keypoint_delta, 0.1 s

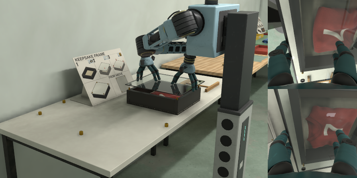R 87 524 1911, 12 99 -9, 81 -16 -56, 112, tips 18 -66 131, 19 66 131, -19 66 131, -19 -66 131. L 286 524 1774, -12 99 9, -81 -15 56, 112, tips 19 66 131, 19 -67 131, -19 -67 131, -19 66 131. Base. Camera 1446, 0 30 96, 100 0 0

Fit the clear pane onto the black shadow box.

R503501494510499492492500506t501513504i500500500m500500501r500519506 L493499502505501494489500507t500500500i500526506m500524506r500500500
